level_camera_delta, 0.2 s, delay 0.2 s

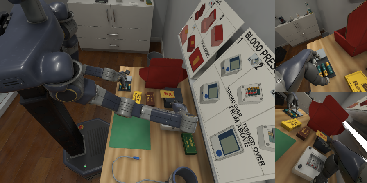R 226 738 455, 1 98 17, 8 -17 98, 96, tips 15 -23 117, 21 117 118, 4 117 119, -13 118 115, -28 115 94. L -59 783 740, 34 94 -1, -3 0 -100, 49, tips 15 -3 124, 16 -90 125, 6 -44 74, -10 -40 66, -21 -39 60. Base. Camera 1606, 2 76 65, 100 -3 0

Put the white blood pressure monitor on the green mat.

R499535501500500499500t500499500i500500500m500501500l500500500 L500500500500500500499t500500500i500500500m500500500r500500500l500500499 B500500500
